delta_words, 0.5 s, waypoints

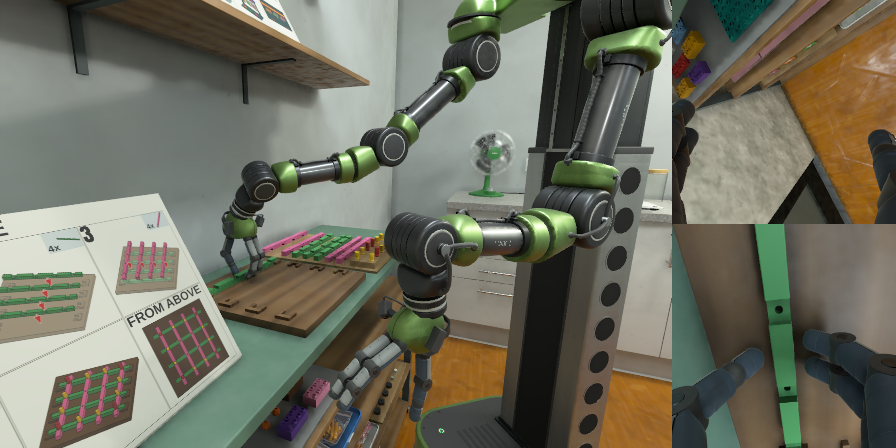R -233 298 841, 3 100 -1, 91 -3 -41, 30, tips 0 -24 146, 12 23 147, -12 23 147. L 65 349 433, -46 86 -24, 76 51 40, 126, tips 0 75 145, 12 -74 147, -12 -74 147. Base. Camera 336, 0 21 98, 100 0 0

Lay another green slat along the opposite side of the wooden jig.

R right 3 up 18 away 6 open 5t500498500i500503500m500503500 L right 0 B500500500
